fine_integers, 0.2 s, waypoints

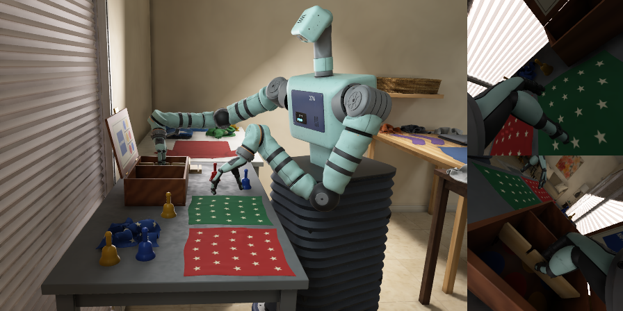R 533 -367 76, -3 6 -100, 29 96 5, 0, tips 13 31 104, 17 44 106, 4 44 104. L 405 -2 80, 0 0 -100, -100 0 0, 81, tips 13 10 103, 18 -89 104, 3 -89 105. Base. Camera 874 1062 478, -40 -88 -24, -91 41 3
53316,-36720,7573,-4487,-30726,-941,0,1282,3147,10439,1715,4376,10583,414,4361,10435,40488,-200,8037,-22204,22207,87,8060,1274,1029,10333,1781,-8898,10428,347,-8947,10526,0,0,0

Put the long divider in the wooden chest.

53354,-36669,7109,-4491,-30726,-937,0,1308,4153,10115,1678,3752,10360,419,3994,10251,40492,-178,8041,-22225,22213,31,8060,1274,1029,10333,1781,-8897,10428,347,-8947,10526,-5,-62,5
